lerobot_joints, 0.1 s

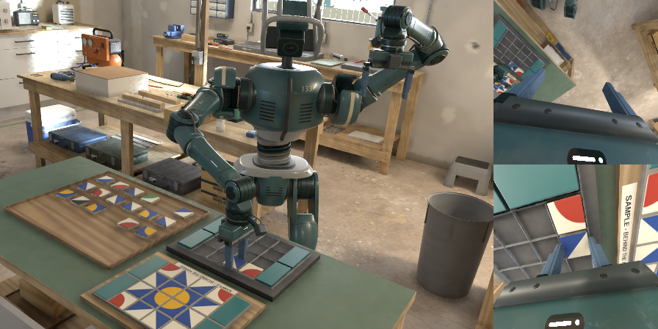R joints 84 22 -103 61 -88 74 -13, 579 -165 33, 0 0 -100, 79 -62 0, 47. L joints 157 47 -119 99 -45 107 -132, 349 242 458, 1 0 -100, 0 100 0, 110. Torso joints 425. Base. Camera 1681 -238 750, -93 7 -37, 5 100 7
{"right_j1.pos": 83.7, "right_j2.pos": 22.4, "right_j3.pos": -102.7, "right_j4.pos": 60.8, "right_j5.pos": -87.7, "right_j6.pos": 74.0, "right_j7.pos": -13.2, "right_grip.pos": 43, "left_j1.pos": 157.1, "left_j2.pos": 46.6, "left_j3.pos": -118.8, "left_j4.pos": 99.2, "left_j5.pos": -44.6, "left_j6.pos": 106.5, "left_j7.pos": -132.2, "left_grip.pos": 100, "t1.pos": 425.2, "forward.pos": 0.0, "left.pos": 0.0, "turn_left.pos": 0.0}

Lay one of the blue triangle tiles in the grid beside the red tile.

{"right_j1.pos": 83.7, "right_j2.pos": 22.4, "right_j3.pos": -102.8, "right_j4.pos": 60.8, "right_j5.pos": -87.7, "right_j6.pos": 74.0, "right_j7.pos": -13.2, "right_grip.pos": 52, "left_j1.pos": 157.1, "left_j2.pos": 46.6, "left_j3.pos": -118.8, "left_j4.pos": 99.2, "left_j5.pos": -44.6, "left_j6.pos": 106.5, "left_j7.pos": -132.2, "left_grip.pos": 100, "t1.pos": 425.2, "forward.pos": 0.0, "left.pos": 0.0, "turn_left.pos": 0.0}
